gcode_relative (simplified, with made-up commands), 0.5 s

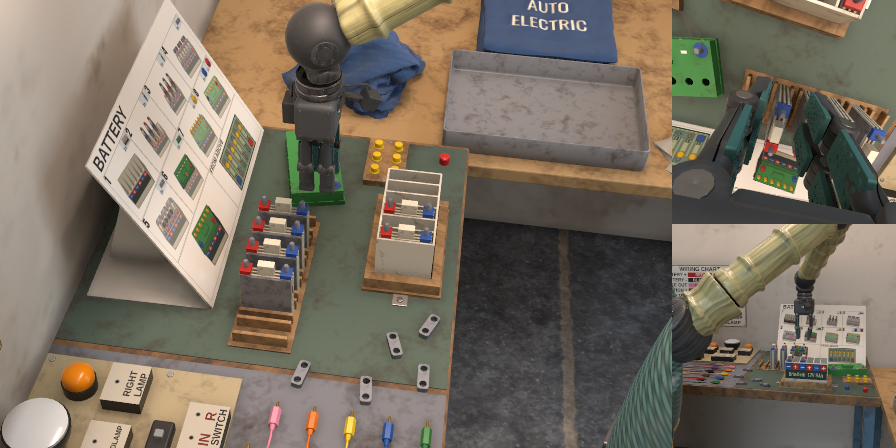R 728 -187 171, -1 -1 -100, -41 91 0, 32. Camera 124 715 1133, 38 -60 -70, -83 -55 2

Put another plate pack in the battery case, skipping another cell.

G91 G1 X41.6 Y24.6 Z-10.1
